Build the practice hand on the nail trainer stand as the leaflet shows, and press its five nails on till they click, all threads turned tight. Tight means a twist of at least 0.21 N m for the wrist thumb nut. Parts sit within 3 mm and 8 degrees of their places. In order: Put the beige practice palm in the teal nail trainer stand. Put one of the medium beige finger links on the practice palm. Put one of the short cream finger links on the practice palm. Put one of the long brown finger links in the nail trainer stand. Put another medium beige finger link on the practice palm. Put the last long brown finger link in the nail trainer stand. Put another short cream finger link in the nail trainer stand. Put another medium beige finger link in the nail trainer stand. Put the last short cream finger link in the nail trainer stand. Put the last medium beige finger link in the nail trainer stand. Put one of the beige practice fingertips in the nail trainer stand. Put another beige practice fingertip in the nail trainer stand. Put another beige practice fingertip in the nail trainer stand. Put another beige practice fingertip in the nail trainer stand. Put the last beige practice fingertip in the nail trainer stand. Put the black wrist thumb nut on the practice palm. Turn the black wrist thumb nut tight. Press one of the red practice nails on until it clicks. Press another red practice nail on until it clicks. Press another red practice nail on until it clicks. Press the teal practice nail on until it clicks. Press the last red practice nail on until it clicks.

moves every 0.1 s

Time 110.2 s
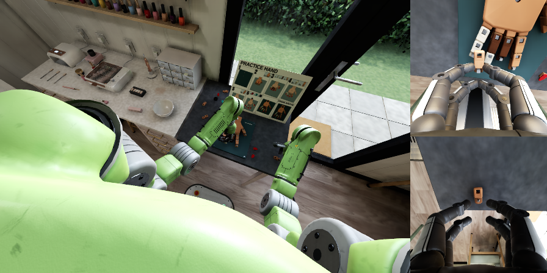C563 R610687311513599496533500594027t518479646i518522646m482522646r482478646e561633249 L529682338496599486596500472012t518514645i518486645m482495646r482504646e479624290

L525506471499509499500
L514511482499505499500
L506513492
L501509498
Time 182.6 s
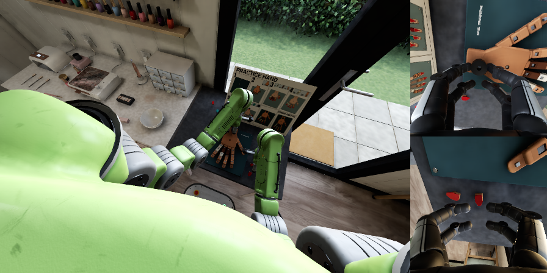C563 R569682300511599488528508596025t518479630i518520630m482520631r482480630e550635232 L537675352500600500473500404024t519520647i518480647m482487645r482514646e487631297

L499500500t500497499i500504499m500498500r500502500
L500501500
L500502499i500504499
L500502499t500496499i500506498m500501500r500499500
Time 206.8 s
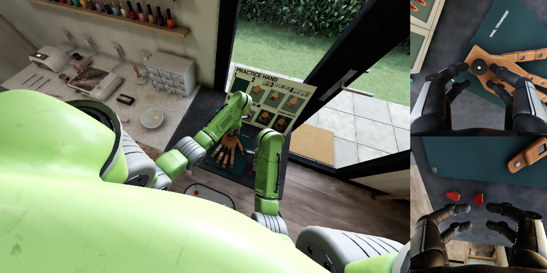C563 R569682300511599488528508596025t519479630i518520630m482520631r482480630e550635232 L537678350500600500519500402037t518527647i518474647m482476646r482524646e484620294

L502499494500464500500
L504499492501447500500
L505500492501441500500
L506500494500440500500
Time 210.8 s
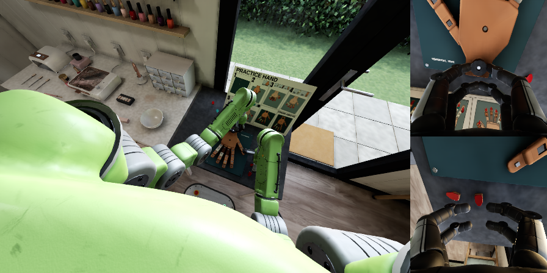C563 R569682300511599488528508596025t518479630i518520630m482520631r482480630e550635232 L543678355500600500406500535021t519518646i518482646m482496641r482506641e490627300

L507499494501561500500
L506499493501562500500
L505499492500562500500
L503499491500561500500
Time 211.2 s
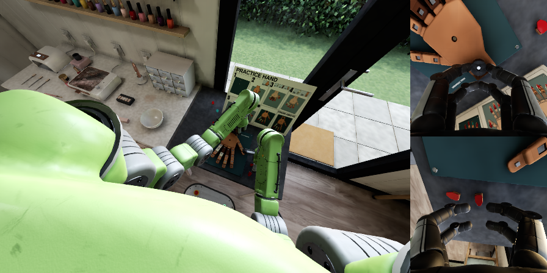C563 R569682300511599488528508596025t518479630i518520630m482520631r482480630e550635232 L546678353500600500467500594021t519518646i518481646m482496641r482506641e491626299

L501499491500554500500
L500499493500541500500
L499499495500531500500
L498499496500526500500
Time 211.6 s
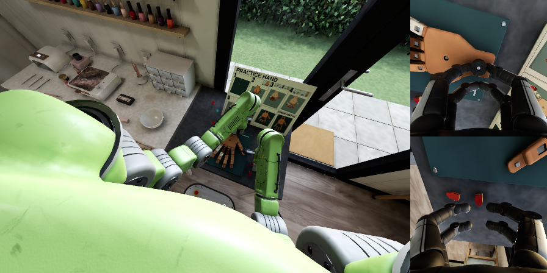C563 R569682300511599488528508596025t518479630i518520630m482520631r482480630e550635232 L546678350500600500523500597021t519518646i518481646m482496641r482506641e491626297

L498499496500526500500
L498499496500526500500
L497499496500526500500
L497499496500526500500
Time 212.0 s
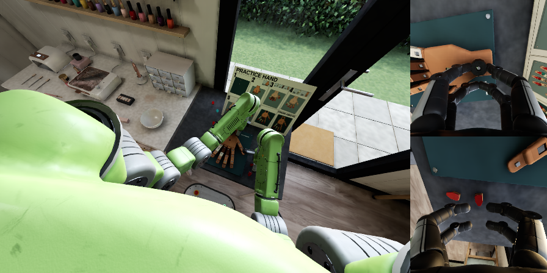C563 R569682300511599488528508596025t518479630i518520630m482520631r482480630e550635232 L545678349500600500556500583021t519518646i518481646m482496641r482506641e490625296

L497499497500526500500
L497499497500526500500
L496498497500526500500
L496499497500527500500
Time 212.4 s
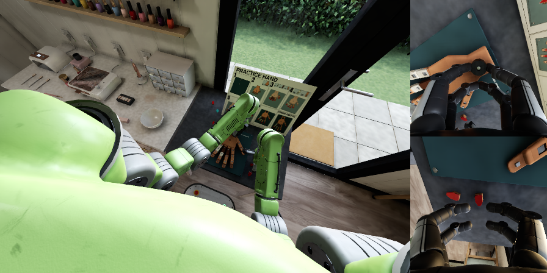C563 R569682300511599488528508596025t518479630i518520630m482520631r482480630e550635233 L544678347500600500582500557021t519518646i518481646m482496641r482506641e488625295

L496499498500527500500
L496498498501526500500
L495499499501526500500
L495499499500527500500
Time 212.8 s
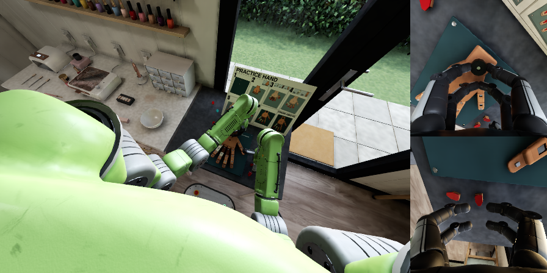C563 R569682300511599488528508596025t518479630i518520630m482520631r482480630e550635233 L543678347500600500597500523021t519518646i518481646m482496641r482506641e487625294

L495499500500527500500
L495499500500527500500
L496499500500523500500
L497499501500516500500
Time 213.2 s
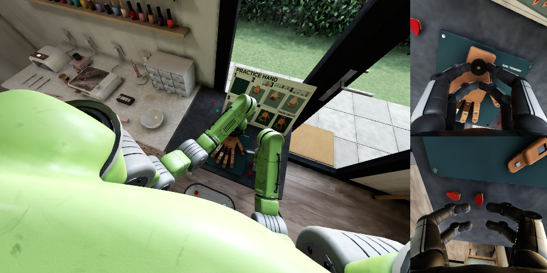C563 R569682300511599488528508596025t519479630i518520630m482520631r482480630e550635233 L541678347500600499599500489021t520518646i518481646m482496641r482506641e486624294

L498499501501511500500
L498499501501510500500
L500499499500499500500i501541476
Li501541476
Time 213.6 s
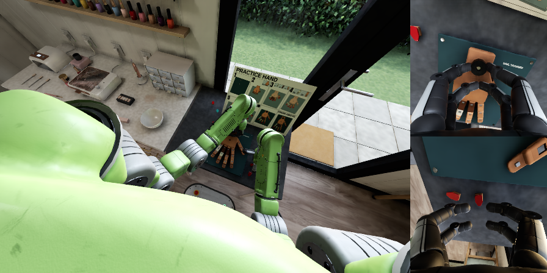C563 R569682300511599488528508596025t518479630i518520630m482520631r482480630e550635233 L541678347500600500599500486021t520518646i518481646m482496641r482506641e486624294

Li501541476
Li502541476
Li502541476
Li502541476
L498499500500508500500i502541476
L497499500500518500500i502541476
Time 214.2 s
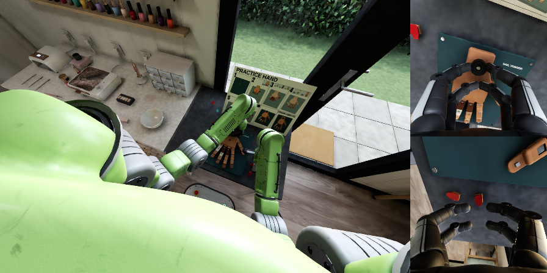C563 R569682300511599488528508596025t518479630i518520630m482520631r482480630e550635232 L541678347499600499599500483021t520518646i518481646m482496641r482506641e486624293

L496499501500524500500i502541476
L496499501500525499500t498471486i502541476
L497499501500521499500i502541476
L498499501501515500500i503541476
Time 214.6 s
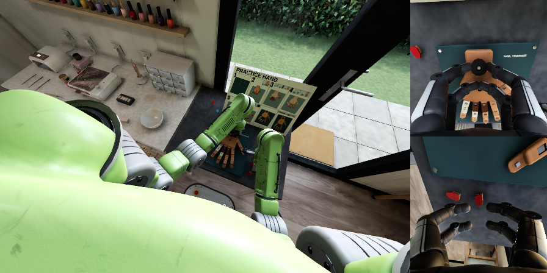C563 R569682300511599488528508596025t518479630i518520630m482520631r482480630e550635233 L539678347500600499589500454022t520519646i518481646m482496641r482506641e485623294

L499499501501511500500i503541475
L500499499500499500500i503541475
Li503541475
Li503541476
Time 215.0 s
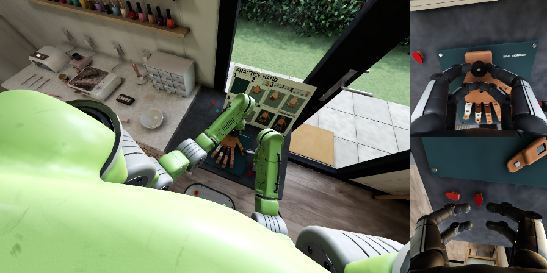C564 R569682299511599488528509596025t518479630i518520630m482520631r482480630e549635232 L539678347500600500587500452021t519518646i518482646m482496641r482506641e485623293

Li503541476
Li503541476
L499499499500500500500i503541476
Li503541476
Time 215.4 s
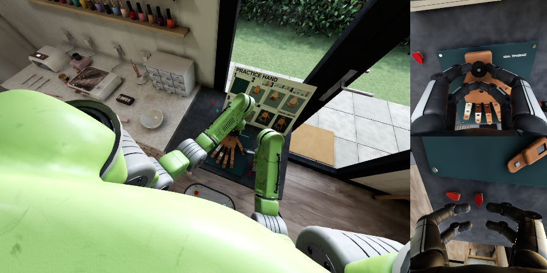C563 R569682299511599488528508596025t518479630i518520630m482520631r482480630e550635232 L540678348500600500587500451020t519518646i518482646m482496641r482506641e485623293

Li503540476
Li503540476
L499499499500500500500i503540476
Li503540476
L499499499
Lm500522485r500477485
Lr500478485
L499499499500500500500m500521485
Lm500520486r500479485
Lm500519486r500480486
Lr500481486
Lt500480492i500528487m500511492r500489492
Lt500495498i500507498m500498499r500501499
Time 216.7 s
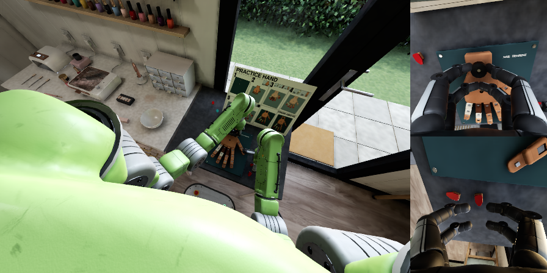C563 R569682300511599488528508596025t518479630i518520630m482520631r482480630e550635232 L540678348499600500587500451020t518518646i518482646m482496639r482506640e485623294

Lt500501500i500499500m500493501r500506501
Lt500501500i500499500m500493502r500507502
Lt500501499i500499499
Lt500501500i500499500
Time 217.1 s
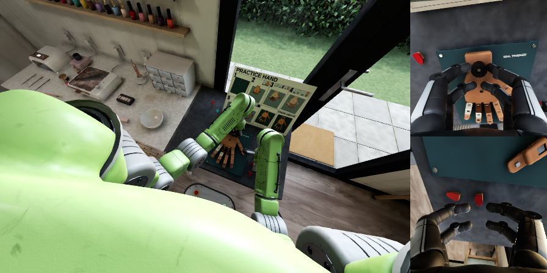C563 R569682300511599488528508596025t518479630i518520630m482520631r482480630e550635232 L540678348500600500587500451026t518521647i518479646m482489640r482512641e486623294

Lt500506500i500494500m500491503r500508503
Lt500507500i500493500m500488504r500511504
Lt500504500i500495500m500487504r500511504
Lm500491503r500508503
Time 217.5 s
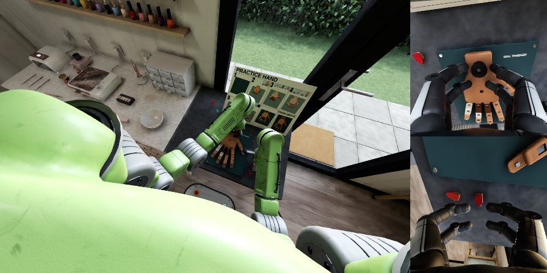C563 R569682300511599488528508596025t518479630i518520630m482520631r482480630e550635232 L540678348499600500587500451038t518527647i518474646m482478644r482522645e486623294

hold
hold
R499508499500497500500 Lm500499501
R499517499500495500500t500504500i500498500m500497500r500502500
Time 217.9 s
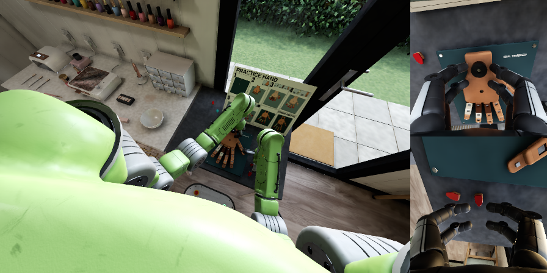C563 R569683300511599488526509596025t518479630i518520630m482520631r482480630e550635232 L540678348499600500587500451038t518527647i518473646m482473646r482526646e486623294

R499519498500496500500t500506500i500495500m500495500r500504500
R499513499m500495500 Lm500501500
R499507499t500503500i500495500m500495500r500504500
Rt500502500i500495500m500495500r500504501
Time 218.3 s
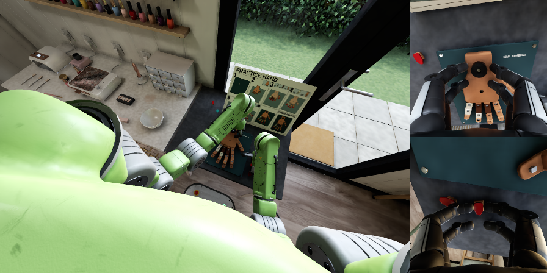C563 R569689299512599488523509597014t519485630i518515630m482515631r482484630e549637231 L540678348499600500587500451038t518527647i518473646m482473647r482527646e486623294

Rt500498500i500495500m500495500r500504501
Ri500501500m500495500r500505500
Rm500495500r500505500
Rm500495500r500505500
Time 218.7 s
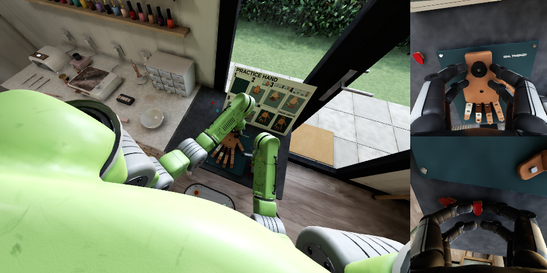C563 R569689299512599488523509597015t519483630i518514631m482509631r482489631e550637231 L540678348499600500587500451038t518527647i518473646m482473647r482527646e486623294

Rm500495500r500505500
Rr500505500
Rt500504499i500496499m500497498r500503498
Rt500507498i500491496m500492495r500507495
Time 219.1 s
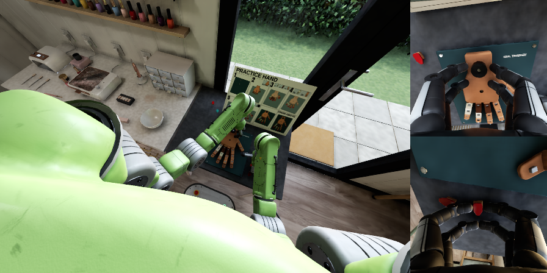C563 R569689299512599488523509597015t518484630i518515630m482506631r482493631e549637231 L540678348499600500587500451038t518527647i518473646m482473647r482527646e486623294

Rt500506500i500496500m500498499r500503499
Rt500502499i500497499m500496498r500504498
R500498500t500505497i500492495m500492495r500509495 L499498500500499500500
R500487499500499500500t500508495i500487492m500487492r500513492 L496489500499496500500
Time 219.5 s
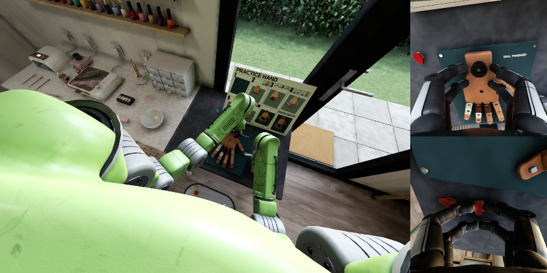C563 R569689300512599488523509597011t519486630i518514631m482505631r482494630e550637231 L540678348499600500587500451038t518527647i518473646m482473647r482527646e486623294

R499476500500495500500 L491480504499490500500
R493472501500481500500t500508496i500487493m500486492r500513492 L481482516498476500500
R488476503500466500500 L471490529496462501500t500497500i500502500m500503500r500497500
R483485504500453500500 L464497541495452501500t500497499i500504499m500505499r500495499
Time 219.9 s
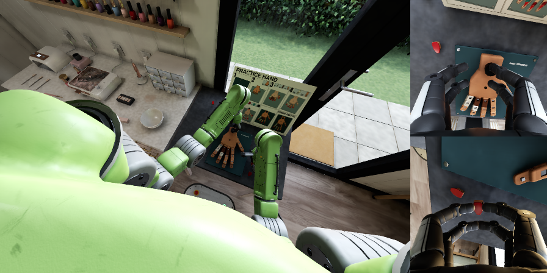C563 R567679300514599492498508600011t519487630i518513631m482505631r482494631e549634231 L533672355500600497598499481037t518526647i518474646m482474647r482526646e484621298

R481493506500447500500 L460502547495447500500t500490497i500515496m500515496r500485496
R479498505500444500500 L460504549495444499500t500496500i500503500m500504500r500497500
R478499503500444500500 L461504550495443498500t500500501i500501500m500501500r500499500
R476499501500444500500 L465503548496443498500t500492498i500511497m500512497r500488497
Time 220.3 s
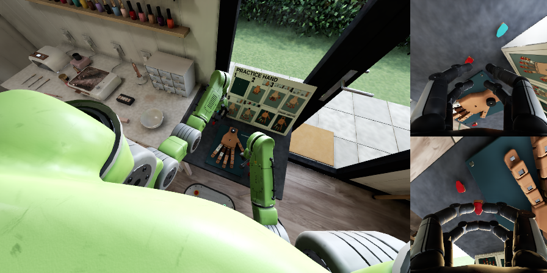C563 R558677303516599504429509570011t519487630i518513631m482505631r482493631e549633225 L517673374506599490583500555024t518520646i518480645m482482645r482519645e480619311

R476498500500444500500 L471503546497443497500t500500501i500499501m500498501r500502501
R476498499500443500500e502494486 L478503544499443496500t500496499i500504499m500504499r500496499
R476498498500443500500e502493487 L484504542500443495500t500505502i500493503m500492503r500508503e493499511
R476499496500444500500 L491504538501443495500t500503501
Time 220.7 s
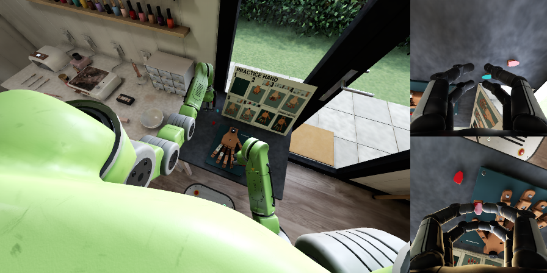C563 R548676303509599514400509496011t519487630i518513631m482505631r482493631e550631219 L508675393518598496517501598018t518517646i518484645m482485645r482516645e475617321

R477499495500444501500 L497503535501443495500
R477499494500444501500 L504503531502443495500m500498500r500502500
R478498493500444501500 L510504527504443496500
R480499491500444500500 L513504524505444497500
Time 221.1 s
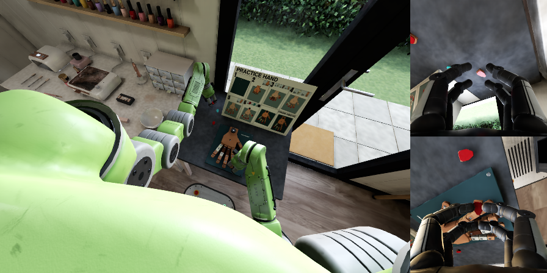C563 R539676301496599515433509426011t519487630i518513631m482505631r482493631e551629216 L508676407520597513440501580025t518520647i518480647m482480647r482520647e475617324

R481499490500444500500 L513503521505446497500
R482499490500443500500 L512503517505452498500
R483498491500443500500 L510504512505461499500
R485498491500443500500 L508506505504473500500
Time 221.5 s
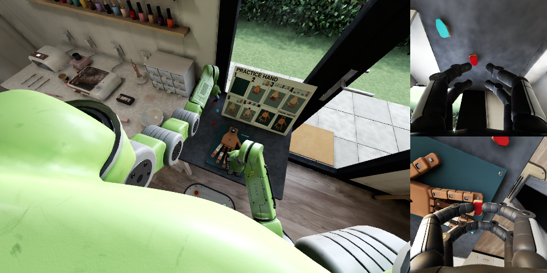C563 R531675297487599507507508401011t519487630i518513631m482505631r482493631e551626217 L512678415508595529403501525025t518520647i518480647m482480647r482520646e480615325

R486498491500444500500 L505508498503484500500
R488499492500445500500 L503505497502493500500
R489500493499447500500 L501502497
R491502494499454500500
